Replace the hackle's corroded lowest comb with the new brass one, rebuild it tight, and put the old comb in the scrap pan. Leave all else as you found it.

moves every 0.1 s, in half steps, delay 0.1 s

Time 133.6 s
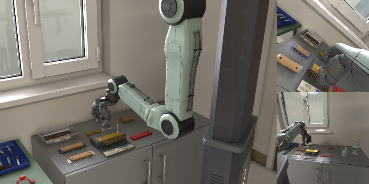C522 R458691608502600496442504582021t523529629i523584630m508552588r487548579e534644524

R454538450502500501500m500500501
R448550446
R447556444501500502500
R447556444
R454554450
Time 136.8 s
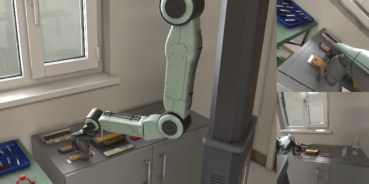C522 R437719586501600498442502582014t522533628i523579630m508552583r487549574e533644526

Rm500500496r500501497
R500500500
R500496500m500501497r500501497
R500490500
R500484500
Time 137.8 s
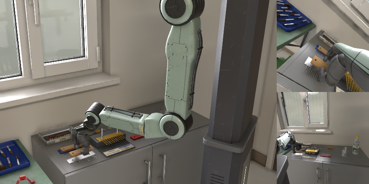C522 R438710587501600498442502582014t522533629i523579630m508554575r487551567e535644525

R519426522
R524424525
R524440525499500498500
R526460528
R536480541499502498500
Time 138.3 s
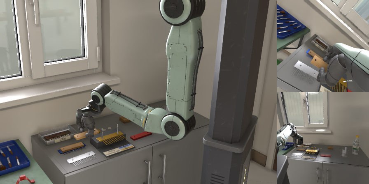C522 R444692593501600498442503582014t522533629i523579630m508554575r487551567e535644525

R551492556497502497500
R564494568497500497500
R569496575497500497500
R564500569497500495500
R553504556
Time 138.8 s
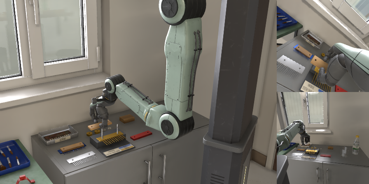C522 R460690610503600494443507582014t522533629i523579630m508554575r487551567e533644526

R535514537
R519522520
R508518508
R501512502
hold
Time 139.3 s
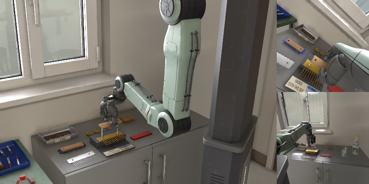C522 R468694617505600494443508582014t522533629i523579630m508554575r487551567e532644527

hold
hold
R499504498495502503500
R499508496493502504500
R499508498495500503500
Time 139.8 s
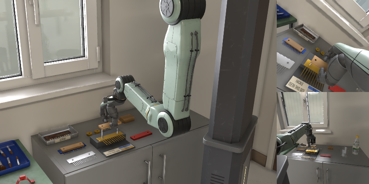C522 R467695617503600491444509582014t522533629i523579630m508554575r487551567e532644528

R500508500
R500508500
R500506500
R500504500
hold
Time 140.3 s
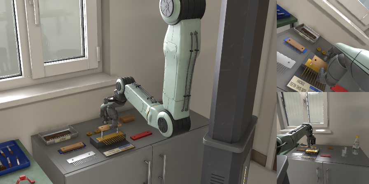C522 R467697617503600490443509582014t522533629i523579630m508554575r487551567e532644528

hold
hold
R500510500
R500522500
R500526500
R500524500
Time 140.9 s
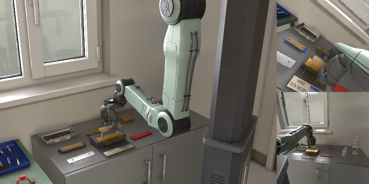C522 R467700617503599490443510582014t522533629i523579630m508554575r487551567e532644528

R501526498
R500526500499500502500
R500526500
R500522500500500500500t501505498i501494498
R500514500t500502499i500498499
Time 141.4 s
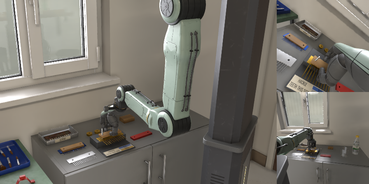C522 R467707617502599490443510582014t522533629i523579630m508554575r487551567e532644528

Rt500499500i500501500
hold
Rt500498500i500501500
Ri500501500
Rt500497500i499503500
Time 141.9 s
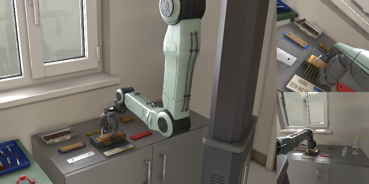C522 R467709617503599490443510582016t522532629i523580630m508554575r487551567e532644528

Rt500497500i499503500
hold
Ri500501500
hold
hold
R500486500
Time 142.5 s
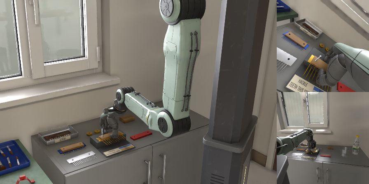C522 R467709617502599490443510582021t522528629i523583631m508554575r487551567e532644528

R501472498
R492454492
R484440483m500499506r500498506
R477438477m500499507r500499507
R473446472m500501508r500500508
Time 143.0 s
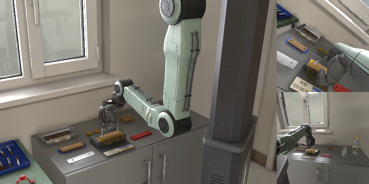C522 R464695614502600490443509582021t522528629i523583631m508553580r487550572e533644527

R468466466502500501500m500500507r500499507
R465488463m500500506
R461510460502498501500m500499505r500499503
R458526455504498501500
R452540449504500501500r500500501
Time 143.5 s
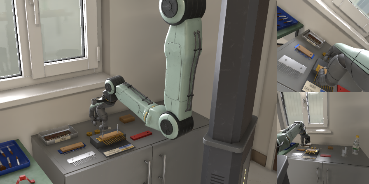C522 R454694603502600493443507582021t522528629i523583631m508553589r487549579e534644525

R446550446506500502500
R445558443
R447560444504500501500
R455556452
R465552463
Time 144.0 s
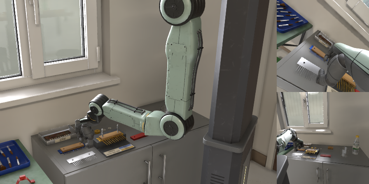C522 R439709588503600497443504582021t522528629i523583631m508552590r487549579e534644526

R477542477
R489530489
R497514495
hold
R500500500
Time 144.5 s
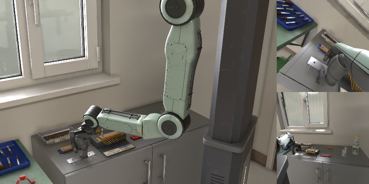C522 R436716585502600497443503582021t522528629i523583631m508552590r487549579e532644527

hold
hold
R501504502502494501500
R503510503502490501500
R501516502
R500518500
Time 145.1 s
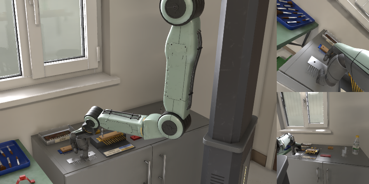C522 R436718585502600498439503579021t522528629i523583631m508552590r487549579e532644527

R500514500
R500510500
hold
Ri500501500
Rt500501501i500498500
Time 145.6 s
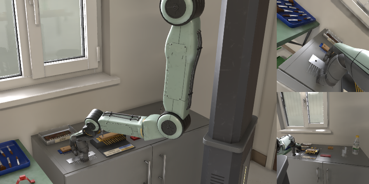C522 R436720585501600498439502580020t522529628i523583630m508552590r487549579e532644527

Rt500504501i500495500
hold
Rt500504500i500495500
Ri500499500
Rt501500500i500498499
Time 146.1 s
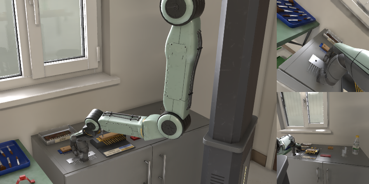C522 R436720585501600498439503580015t522532628i523580631m508552590r487549579e532644527

Rt501503498i501494497m500500497r500500498
Rt501507498i502490496m500499496r500500496
Rt501508497
Rt500509497i502488495m500500496r500500497
Rm500500496r500500497
Rm500500496r500500497
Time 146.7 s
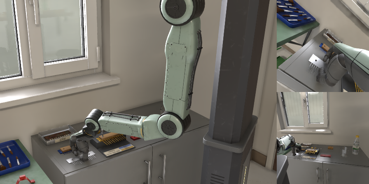C522 R436720585501600498439503580015t523532628i523580631m508552584r487549575e532644527

Rm500500496r500500497
Rm500500496r500501497
R502500501
R502494501m500501497r500501497
R500488500
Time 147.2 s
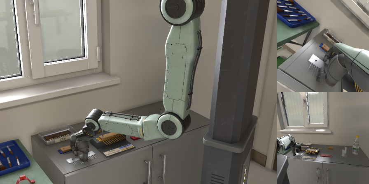C522 R436720585502600498439503580015t522532629i523579631m508552578r487550570e532644527

R500478500
R500470500t500510496m500501499r499501498
R501464502
R503456503
R505448505
